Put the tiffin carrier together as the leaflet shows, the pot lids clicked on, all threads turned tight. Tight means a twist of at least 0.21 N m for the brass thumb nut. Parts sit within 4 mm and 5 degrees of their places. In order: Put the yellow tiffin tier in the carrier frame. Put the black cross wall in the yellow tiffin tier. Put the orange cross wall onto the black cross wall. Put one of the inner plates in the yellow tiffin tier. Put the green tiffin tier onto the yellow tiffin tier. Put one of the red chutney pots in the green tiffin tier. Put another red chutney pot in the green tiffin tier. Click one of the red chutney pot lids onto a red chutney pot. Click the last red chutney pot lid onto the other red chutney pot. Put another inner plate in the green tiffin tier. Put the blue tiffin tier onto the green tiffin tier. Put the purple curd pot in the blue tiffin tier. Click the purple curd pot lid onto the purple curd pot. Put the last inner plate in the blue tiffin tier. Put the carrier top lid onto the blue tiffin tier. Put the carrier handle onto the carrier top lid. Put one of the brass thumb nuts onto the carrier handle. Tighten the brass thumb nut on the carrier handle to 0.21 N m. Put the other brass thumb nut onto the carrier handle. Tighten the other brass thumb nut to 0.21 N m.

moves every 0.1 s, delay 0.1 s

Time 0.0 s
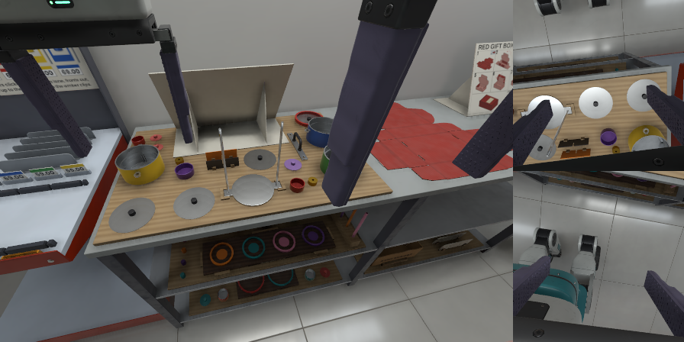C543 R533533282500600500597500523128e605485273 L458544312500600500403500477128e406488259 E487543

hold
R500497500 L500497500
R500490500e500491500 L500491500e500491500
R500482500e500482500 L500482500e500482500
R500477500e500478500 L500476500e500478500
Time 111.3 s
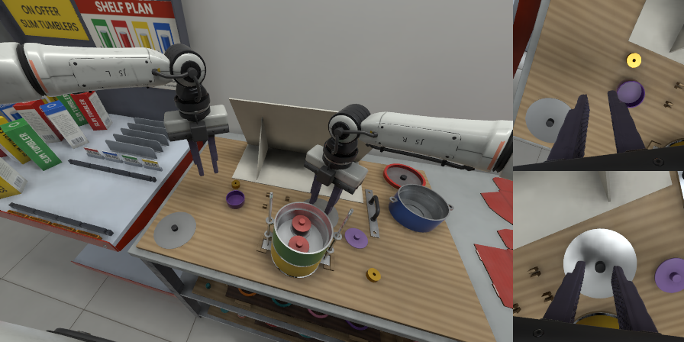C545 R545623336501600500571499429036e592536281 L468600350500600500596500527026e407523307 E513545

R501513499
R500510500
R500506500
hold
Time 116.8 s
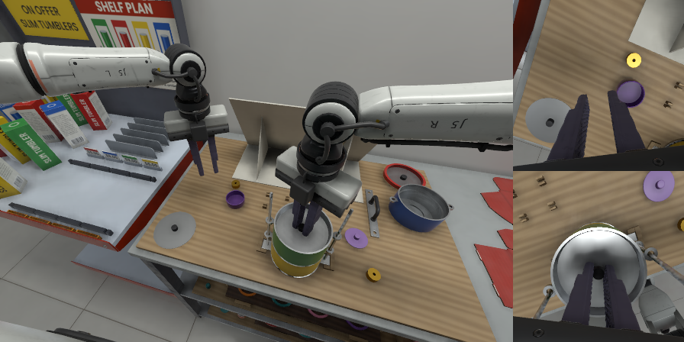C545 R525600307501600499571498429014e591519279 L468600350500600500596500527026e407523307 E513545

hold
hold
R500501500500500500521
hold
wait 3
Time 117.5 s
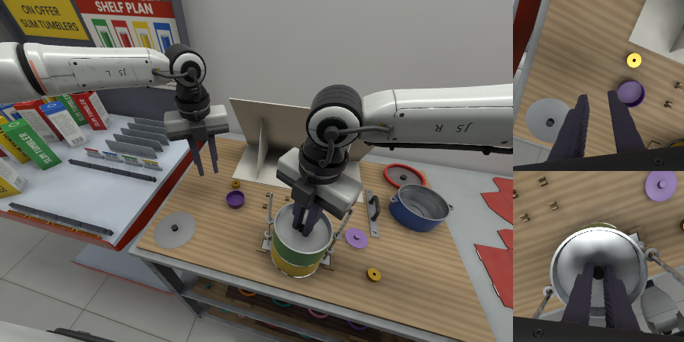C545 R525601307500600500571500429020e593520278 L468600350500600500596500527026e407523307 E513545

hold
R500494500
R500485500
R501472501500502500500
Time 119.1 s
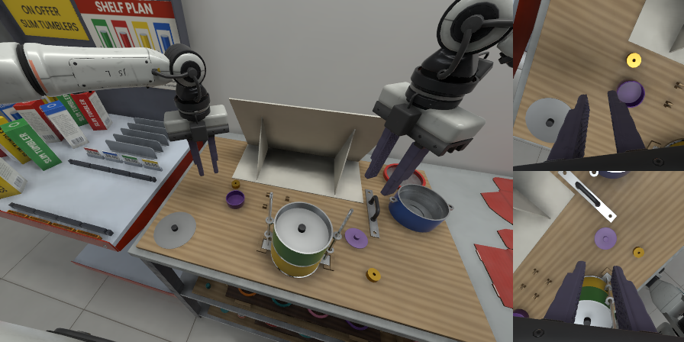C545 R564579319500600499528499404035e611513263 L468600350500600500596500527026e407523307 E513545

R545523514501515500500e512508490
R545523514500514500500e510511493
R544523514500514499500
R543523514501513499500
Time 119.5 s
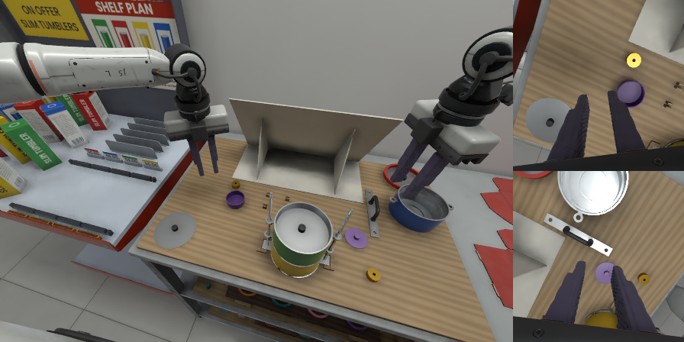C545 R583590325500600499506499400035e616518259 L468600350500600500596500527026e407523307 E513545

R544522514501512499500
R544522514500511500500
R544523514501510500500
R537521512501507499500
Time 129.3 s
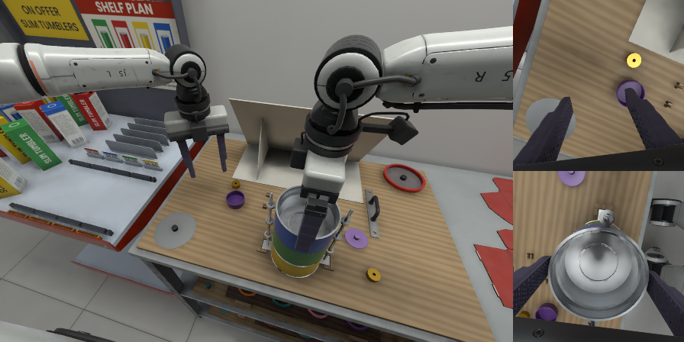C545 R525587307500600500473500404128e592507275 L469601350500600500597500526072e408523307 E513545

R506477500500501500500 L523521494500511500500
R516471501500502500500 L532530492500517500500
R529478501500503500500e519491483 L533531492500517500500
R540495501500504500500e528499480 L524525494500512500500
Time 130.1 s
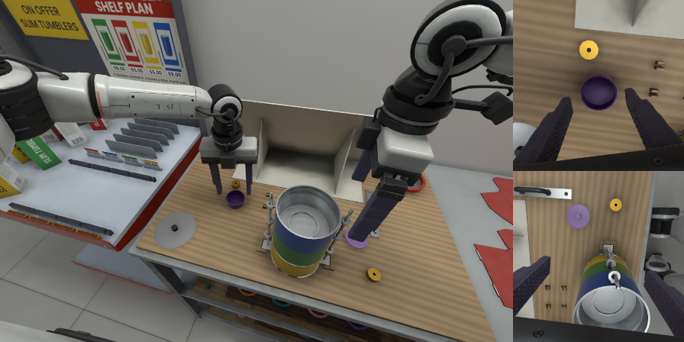C545 R550580307499600500464499407128e607506263 L485616346500600500600500499072e420530312 E513545

R548513501500506499500
R548513501500505499500
R548514501500505500500
R548514501500505500500
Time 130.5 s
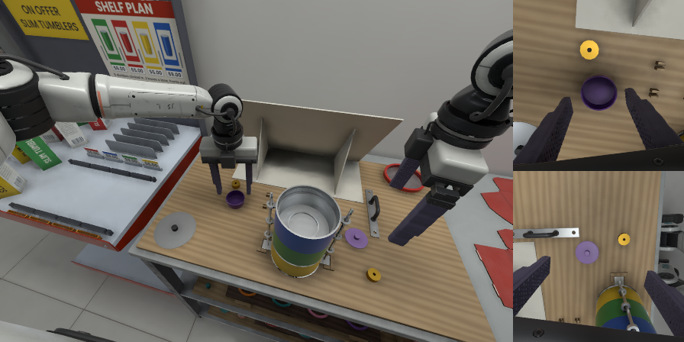C545 R573587308499600500456500410128e621514250 L484616346500600500600500499072e420530312 E513545

R546516501500505499500e514510481
R542520502500504499500e511509484
R531522501500503499500
R517522501
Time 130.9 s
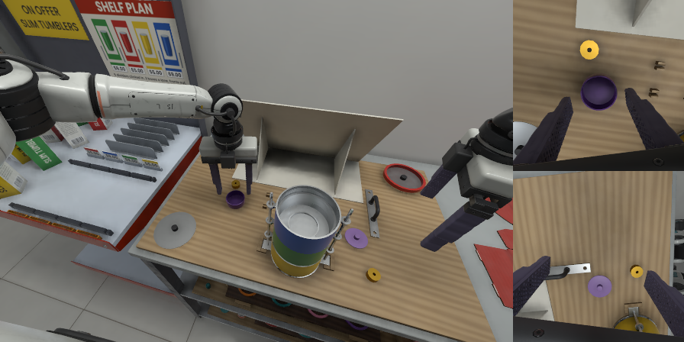C545 R590594308500600500450499413128e626517244 L484616346500600500600500499072e420530312 E513545

R506517500500501500500
hold
hold
hold
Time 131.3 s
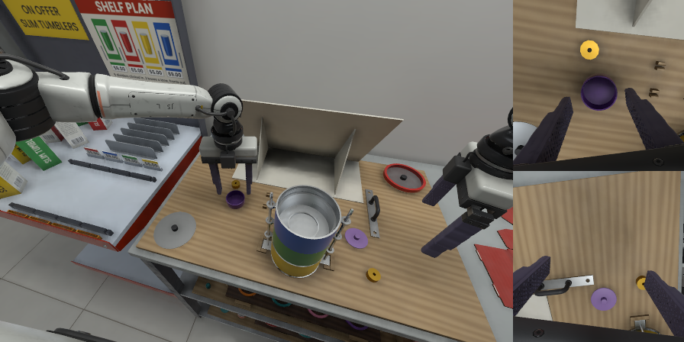C545 R593600308500600499449499414128e627521243 L484616346500600500600500499072e420530312 E513545

hold
L500508500
L501516500
L501518500
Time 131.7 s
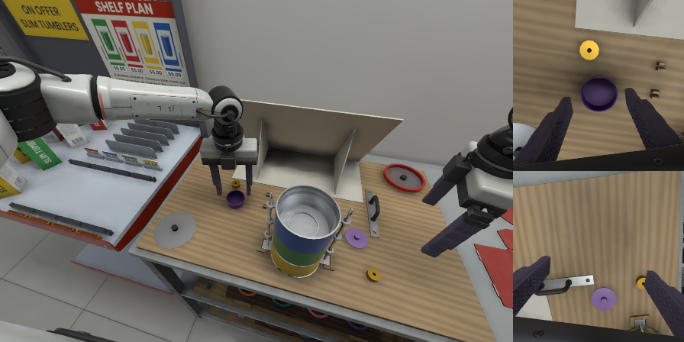C545 R593600308500600500449500414128e627521243 L484618346500600500600500499072e420531313 E513545

L501514500
L500513500
L500511500
L500506500
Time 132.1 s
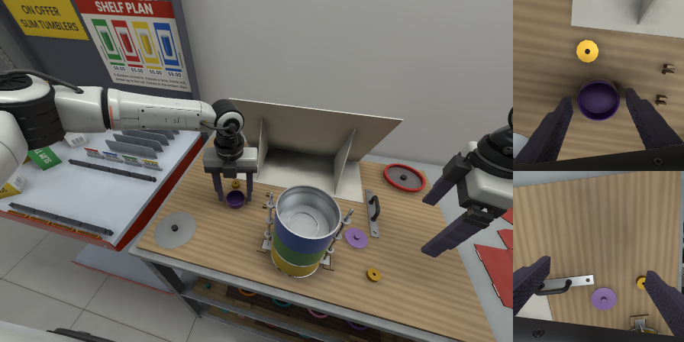C545 R593600308500600500449500414128e627521243 L485625346500600500600500499072e421535313 E513545

R500501500 L500502500
hold
hold
L500500500500500500493
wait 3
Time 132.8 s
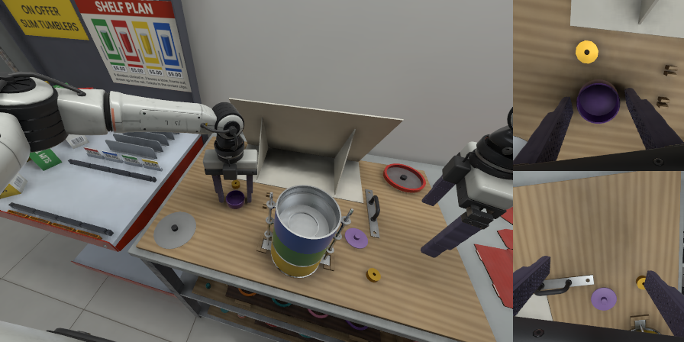C545 R593600308500600500449499414128e627521243 L485626346500600500600500499072e421535313 E513545

hold
L500500500500500500493
hold
L500500500500500500493
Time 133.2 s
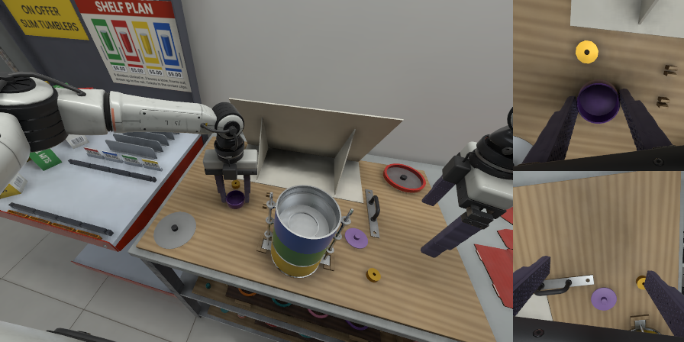C545 R593600308500600500449499414128e627521243 L485626346500600500600500499058e421535313 E513545

hold
L500500500500500500493
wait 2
L500499500
L500492500
L500481500
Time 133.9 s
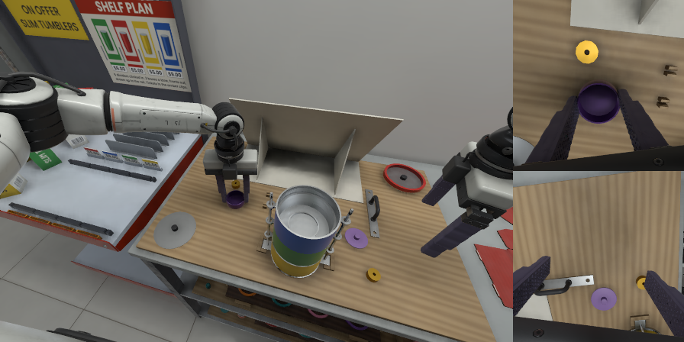C545 R593600308500600500449499414128e627521243 L485626346500600500600500499054e421535313 E513545

L501468499
L502457498
L504451495e499474497
L507449493
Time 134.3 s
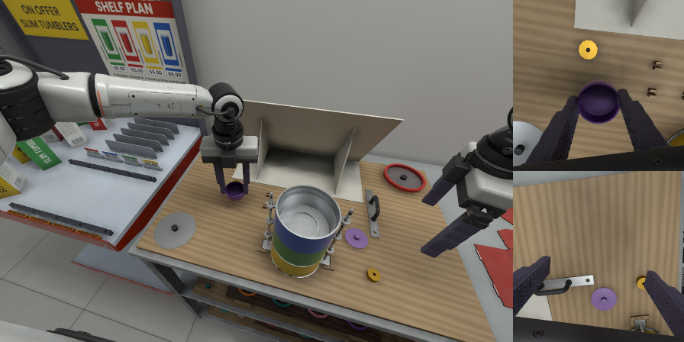C545 R593600308500600500449499414128e627521243 L485613346500600500600500499054e420529312 E513545

L511450489
L515452485
L520455481
L524459477
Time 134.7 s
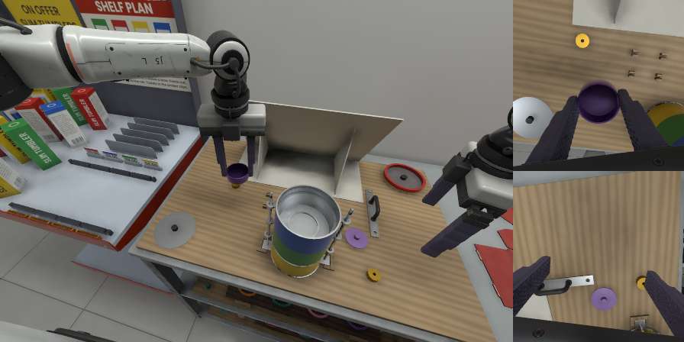C545 R593600308500600499449499414128e627521243 L490591341500600500600500499054e421518311 E513545

L528465473
L531471470
L533476468
L535479466
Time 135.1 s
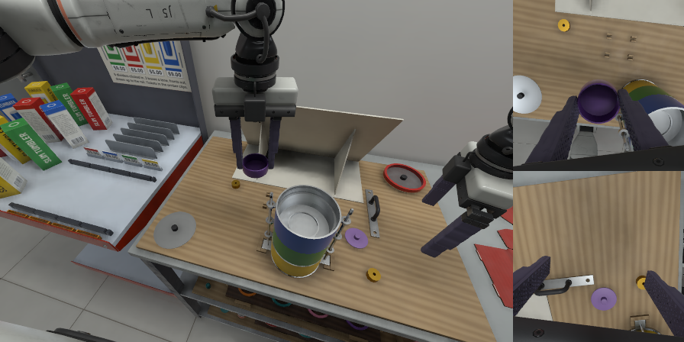C545 R593600308500600500449499414128e627521243 L502575329500600500600500499054e429510310 E513545

L536480466e530483495
L535484466e531484494
R500500500 L532500468e529493496
L528516473
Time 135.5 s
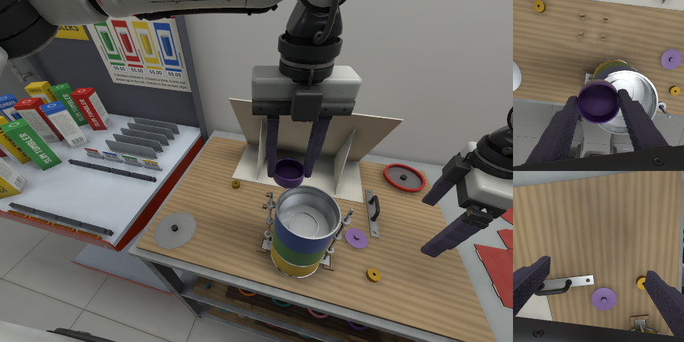C545 R593600308500600500449499414128e627521243 L517567315499600500600501499054e442503308 E513545

L517524484
L506523494
L500515499
hold
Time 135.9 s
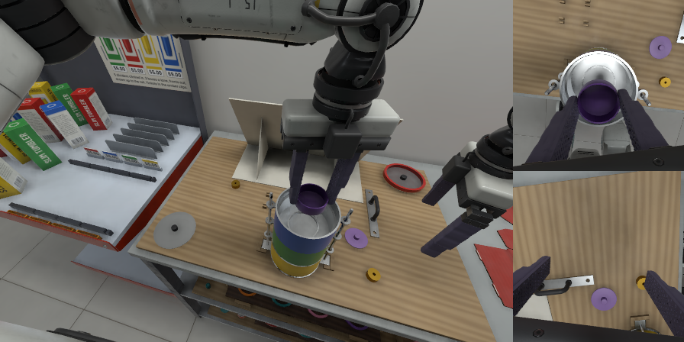C545 R592600308500600500449499414128e627521243 L525575307499600500600501499054e450505308 E513545

hold
hold
L500505501
L500513502
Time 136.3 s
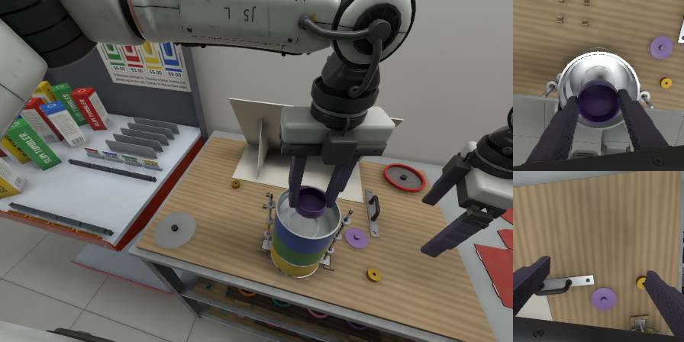C545 R593600308500600500449499414128e627521243 L525576307500600500600500499054e450506308 E513545

L501522502
L501527501
L500525500
L499520500
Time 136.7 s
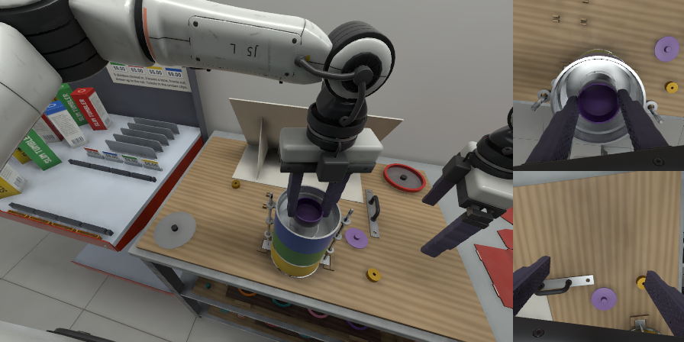C545 R593600308500600500449499414128e627521243 L525586307500600500600500499054e450510310 E513545

L500514499
L500510500
L500509500
L500508500
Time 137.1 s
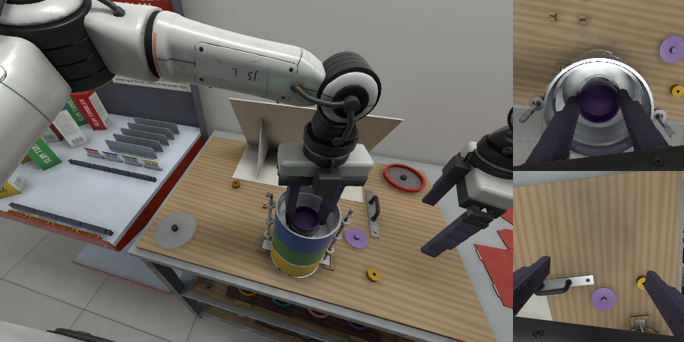C545 R593600308500600500449499414128e627521243 L525592307500600500600500499054e451513311 E513545

L500505500
hold
hold
R500500500500500500460 L500501500499500500513
R500500500500500500460
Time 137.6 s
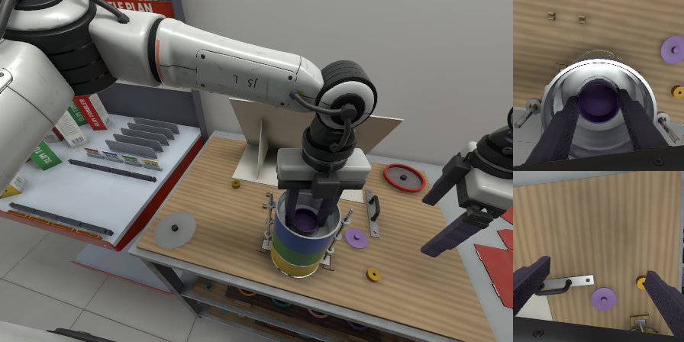C545 R593600308500600500449500414128e627521243 L525594307500600500600500499054e451514311 E513545

R500500500500500500460
R500500500500500500460
R500500500500500500460
R500500500500500500460
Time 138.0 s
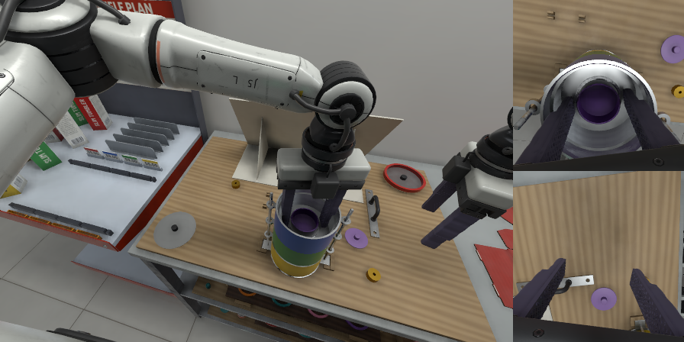C545 R592600308500600500449499414088e627521243 L525594307500600499600500499067e451514311 E513545

R500500500500500500460
R500500500500500500469
hold
hold
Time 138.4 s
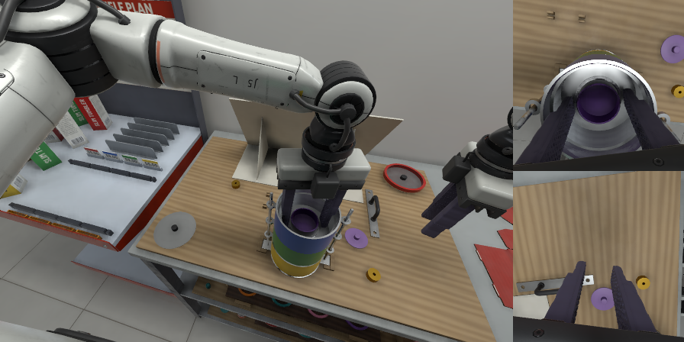C545 R592600308500600500449500414032e627521243 L525594307500600499600500499067e451514311 E513545

R495503502 L500494500
R486508504 L500483500
R475515507 L500469501
R465522510 L500456500
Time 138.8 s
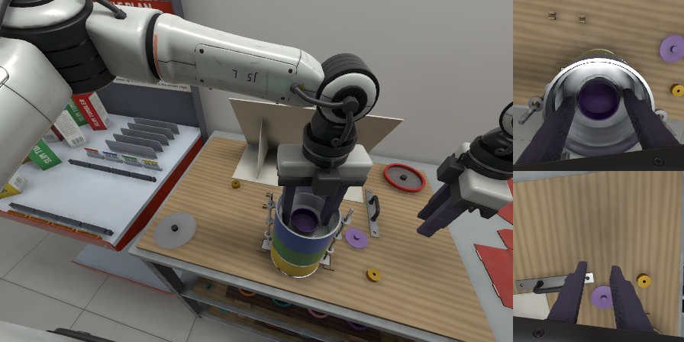C545 R590601309500600499449499414032e626521245 L525591307500600499600500499067e450513311 E513545

R459526511 L495450501
R458526511501500500500e478506533 L487452503
R464523510e480505527 L474466505
R475519507 L459489508
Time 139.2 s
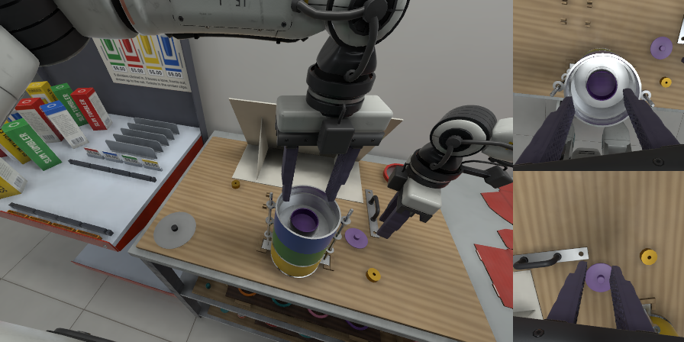C545 R573612314500600499449500414032e618523258 L522571308500600499600500499067e447504308 E513545

R486513504 L449506510
R494506502 L447513510
L448514509e451509494
L448515510
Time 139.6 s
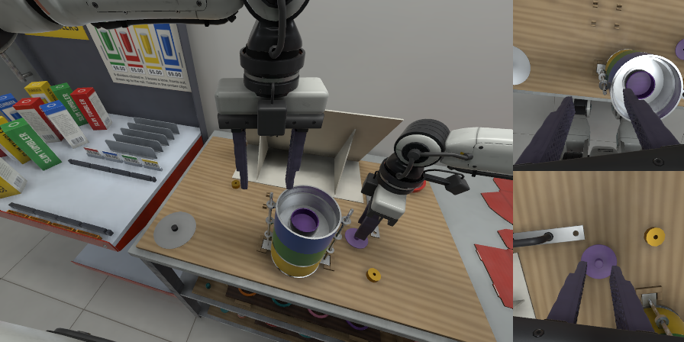C545 R566618316500600500449500414032e614525264 L502570312501600499600499499067e427505308 E513545

L448515510501500501500
L448515510
L448514510
L448514510
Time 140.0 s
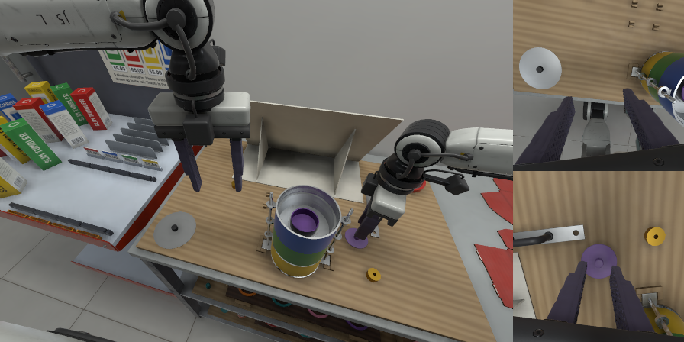C545 R566618316500600500449500414032e614525263 L479576316500600500600500499067e405511302 E513545

L449515511
L449516511e464516474
L454523509e468516474
L462533507
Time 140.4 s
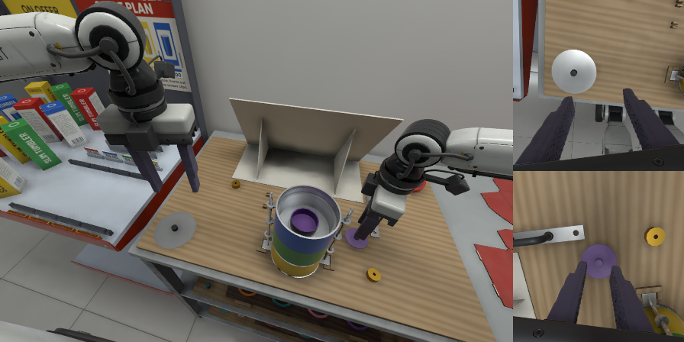C545 R566618316500600500449500414032e614525263 L457583321500600500600500499067e387520292 E513545

L474536505
L488532502
L497521501
L500509500
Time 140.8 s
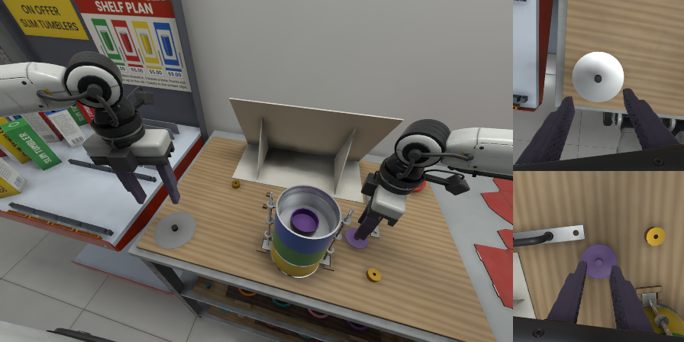C545 R566618316500600500449500414032e614525263 L445597323500600500600500499067e380527286 E513545

hold
L500500500
hold
R500504500
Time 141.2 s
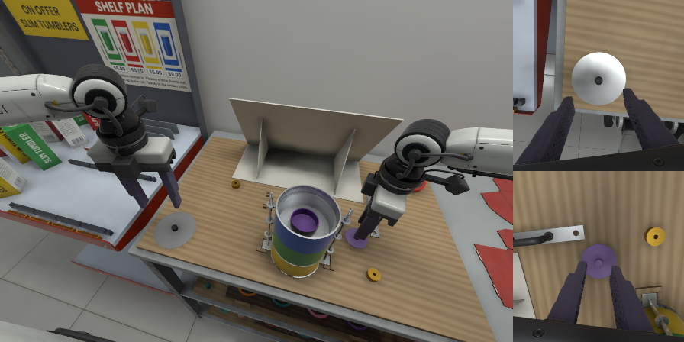C545 R566618316500600500449500414032e614525264 L445600323500600500600500499067e380527286 E513545

R500511499
R500515499
R500515499
R500513500
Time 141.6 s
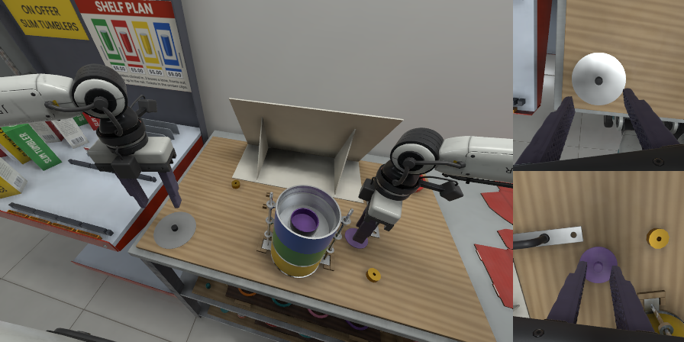C545 R566622316500600500449500414032e614527264 L445600323500600500600500499067e380527286 E513545

R500512500
R500509500
hold
hold
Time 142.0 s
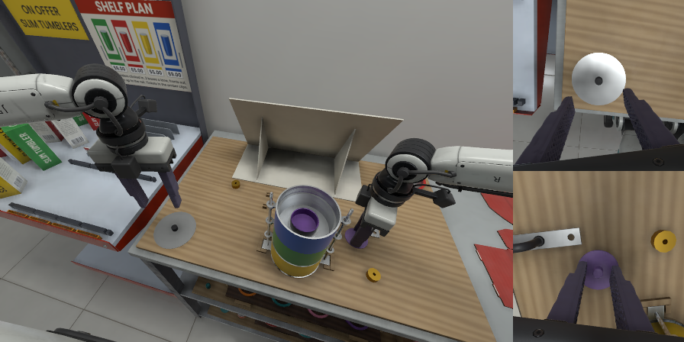C545 R566627315500600500449500414032e613530265 L445600323500600500600500499067e380527286 E513545

hold
R500500500500500500468
hold
hold
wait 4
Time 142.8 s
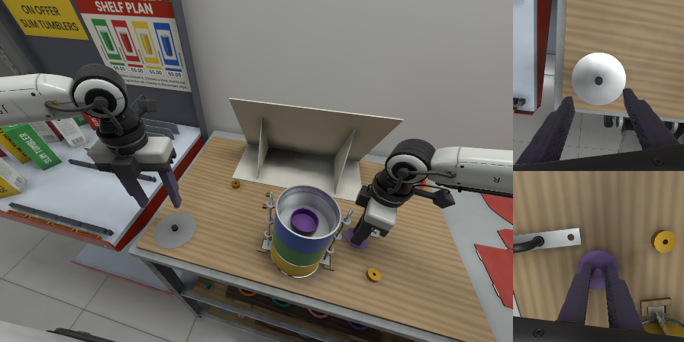C545 R566627315500600500449500414013e613530265 L445600323500600500600500499067e380527286 E513545

hold
R500495500
R500488500
R500477501
R500465500
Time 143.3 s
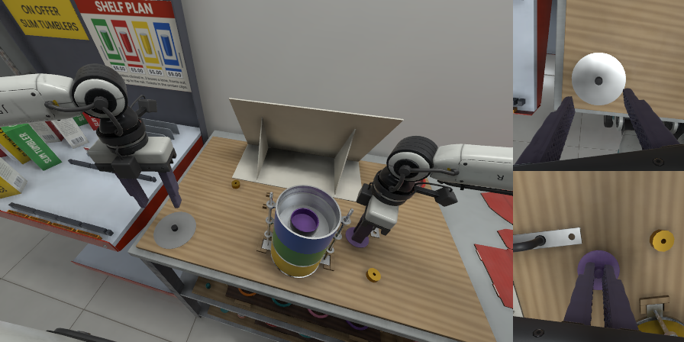C545 R566624315500600500449500414012e614529264 L445600323500600500600500499067e380527286 E513545

R500456500e501477494
R499451500
R497450499
R495450499
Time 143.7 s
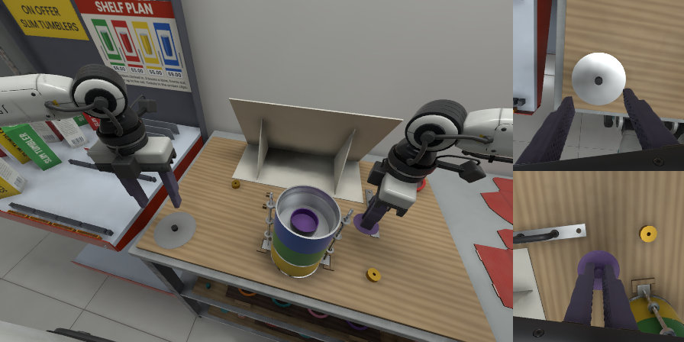C545 R566604316500600501449500414012e615518261 L445600323500600500600500499067e380527286 E513545

R491451498
R487452497
R480455496e487477502
R472459495e482476506
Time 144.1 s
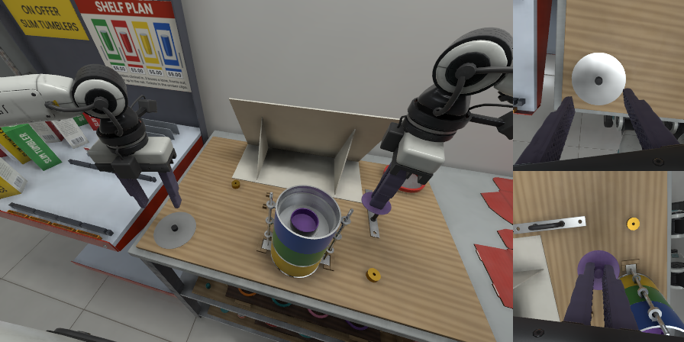C545 R562585315500600500449500414012e613512260 L445600323500600500600500499067e380527286 E513545

R464468493
R457479492
R453489491
R451496490
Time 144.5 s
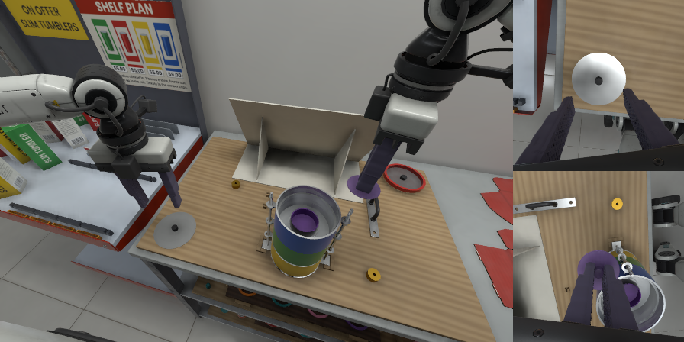C545 R547571312500600500449500414012e604503264 L445600323500600500600500499067e380527286 E513545

R455507491
R463522493e476500515
R475530495e484506513
R488528497
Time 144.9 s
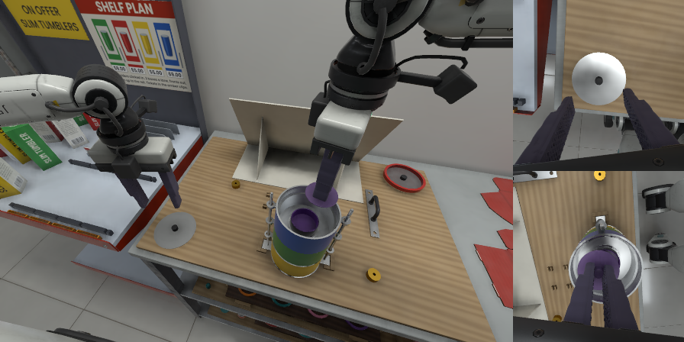C545 R526576308501600500449500414012e591501272 L445600323500600500600500499067e380527286 E513545

R497519499
R500509500
hold
hold
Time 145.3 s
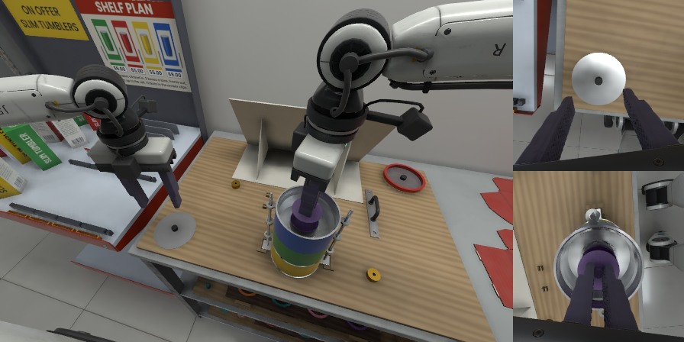C545 R524583307500600500449500414012e591504274 L445600323500600500600500499067e380527286 E513545

R500506500
R500513499
R500516499
R501515500
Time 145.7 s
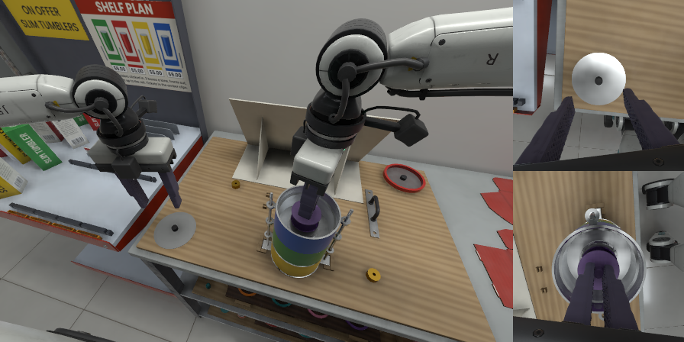C545 R524585307500600500449500414012e591505274 L445600323500600500600500499067e380527286 E513545

R500512500
R500509500
R500508500
R501510500
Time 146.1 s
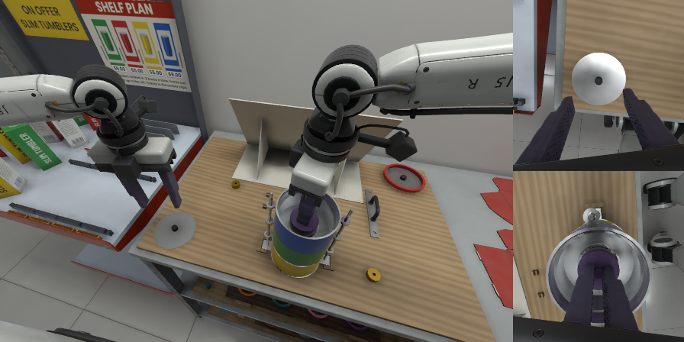C545 R525590307500600500449500414012e591508275 L445600323500600500600500499067e380527286 E513545

R501513500
R501515499
R501515499
hold
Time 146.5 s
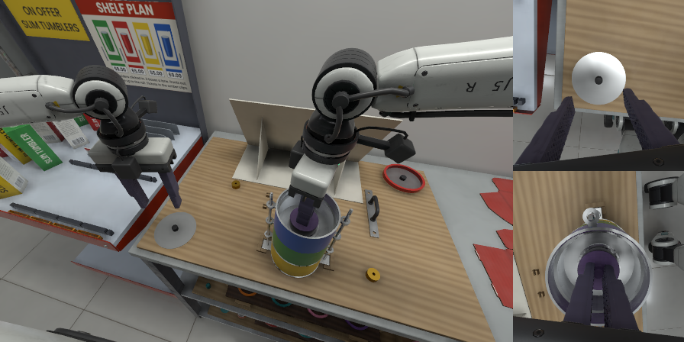C545 R524591308500600501449501414013e591508276 L445600323500600500600500499067e380528286 E513545

hold
R501507499
R501500499
R501493499
R501487500
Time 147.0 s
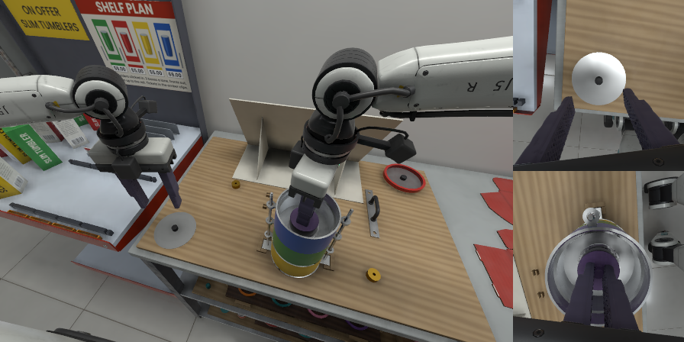C545 R525591307500600500449500414012e591508275 L445600323500600500600500499067e380527286 E513545

R500489500
hold
hold
R500503500
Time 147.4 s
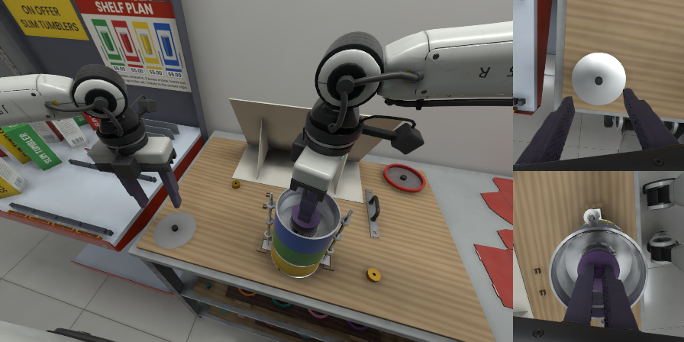C545 R525587307500600500449500414012e591506274 L445600323500600500600500499067e380527286 E513545

R500506500
R500508500
R500508500
R500505500
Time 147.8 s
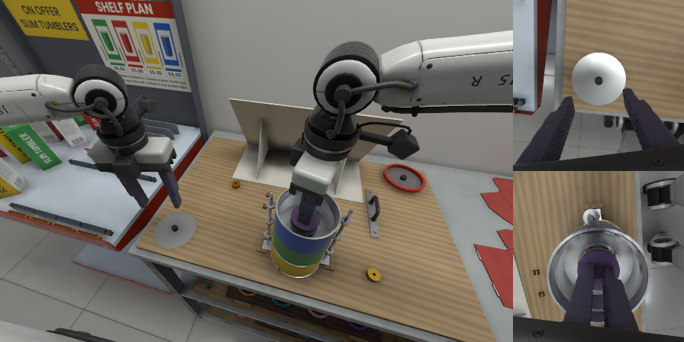C545 R525590307500600500449500414012e591507275 L445600323500600500600500499067e380527286 E513545

hold
hold
R500500500500500500520 L500500500500500500493
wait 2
L500500500500500500493
